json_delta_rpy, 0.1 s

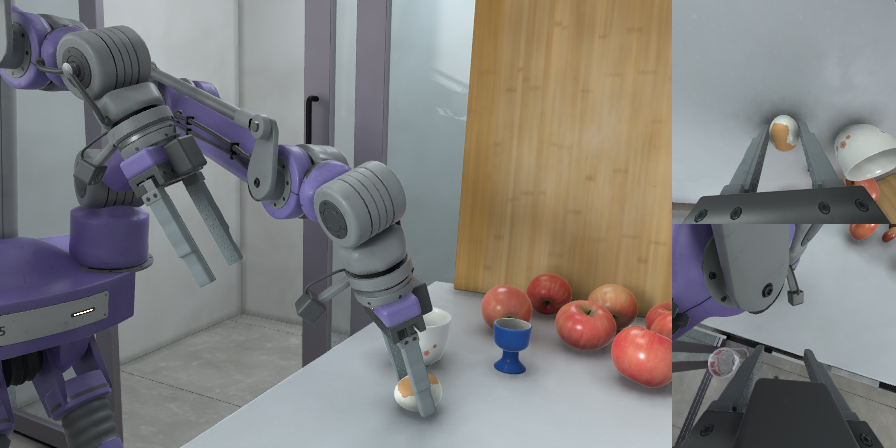R 515 -20 171, 38 29 -88, 42 -90 -12, 58. L 678 131 22, 8 36 -93, -85 51 13, 41. Camera 1018 -414 320, -64 75 -16, 76 65 2

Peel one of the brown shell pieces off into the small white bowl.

{"left": {"position": {"x": -0.8, "y": 1.1, "z": 7.0}, "rotation": {"roll": -1.4, "pitch": -1.2, "yaw": 0.5}, "grip": 0.48}}
